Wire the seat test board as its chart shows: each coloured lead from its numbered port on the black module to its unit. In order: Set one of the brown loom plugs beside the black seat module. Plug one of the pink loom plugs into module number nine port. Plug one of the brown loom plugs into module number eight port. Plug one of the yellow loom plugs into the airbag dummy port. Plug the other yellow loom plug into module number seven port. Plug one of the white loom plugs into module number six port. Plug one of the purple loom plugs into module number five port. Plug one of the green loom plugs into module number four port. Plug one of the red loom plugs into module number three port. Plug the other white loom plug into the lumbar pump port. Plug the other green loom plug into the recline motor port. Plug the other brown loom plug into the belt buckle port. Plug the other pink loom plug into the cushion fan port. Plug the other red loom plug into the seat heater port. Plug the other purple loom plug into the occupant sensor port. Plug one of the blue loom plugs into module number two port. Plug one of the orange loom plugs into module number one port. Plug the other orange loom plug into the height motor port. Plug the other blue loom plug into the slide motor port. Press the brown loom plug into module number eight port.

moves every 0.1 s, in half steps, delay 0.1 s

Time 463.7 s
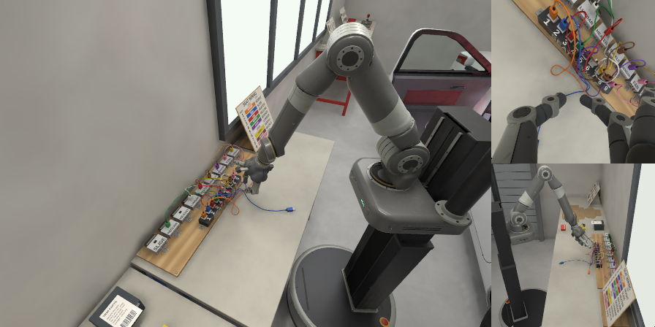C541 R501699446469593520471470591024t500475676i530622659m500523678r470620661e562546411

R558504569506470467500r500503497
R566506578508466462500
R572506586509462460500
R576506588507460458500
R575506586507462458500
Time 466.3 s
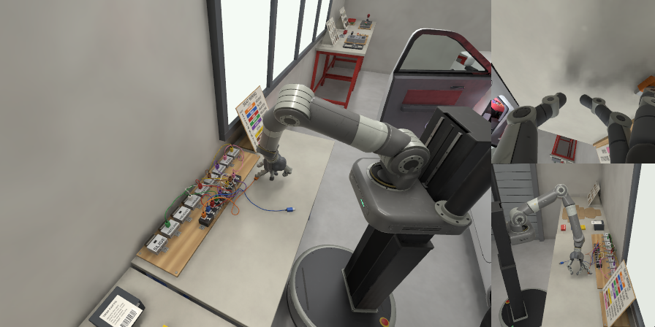C541 R543727493530589534407519533024t500475676i530623659m500523678r470624657e533585413

R500508497
R505506493i500503497
R513504487
R525504474i500503497
R534504465
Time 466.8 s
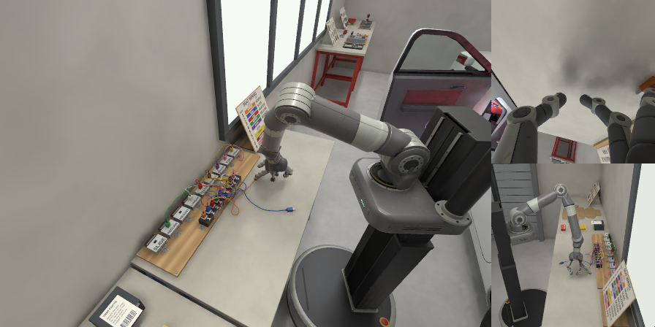C541 R543727493528589535407516533024t500475676i530624657m500523678r470624657e534584413

R538502461i500499500
R539502463i500499500
R539502463i500498500
R539502463i500497501
R542502463i500498501
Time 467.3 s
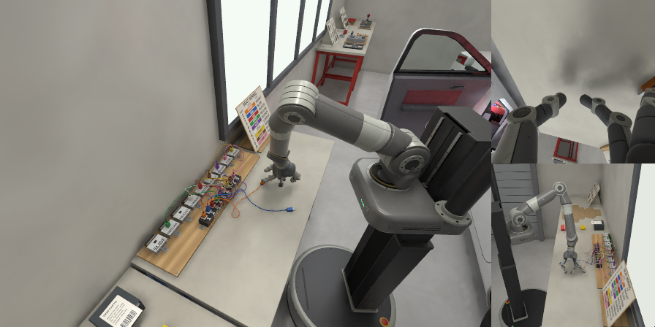C541 R553727483529589535407517533024t500475676i530625656m500523678r470624657e535580408

R542504463i500498501
R539504463i500498500
R536504465i500498500
R531504472i500499499
R525502477i500500498
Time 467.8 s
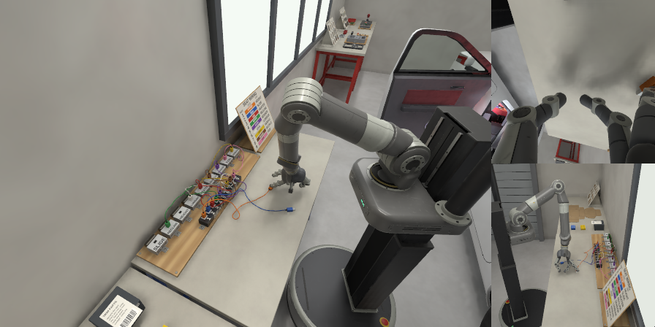C541 R562727474528589535407516533024t500475676i530624658m500523678r470624657e536577405

Ri500501497
R505498493i500502495
R496474498501498494500i500504494
R483452498507500497500i500505493
R453458497516500500500i500505494
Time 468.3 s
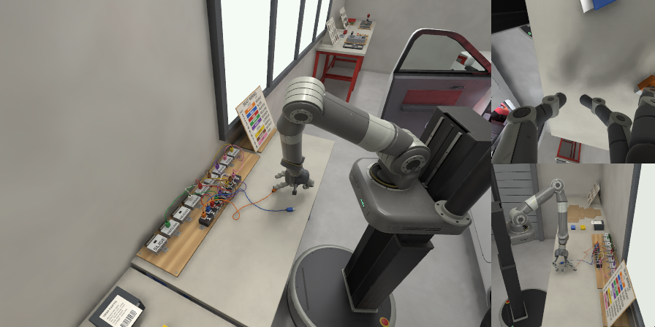C541 R566725470529589535407517533024t500475676i530623659m500523678r470624657e538575401

R421480495521500504500i500502498
R407500496525502505500i500501499
R407508496527502504500
R418508497524500504500
R431508497519500505500
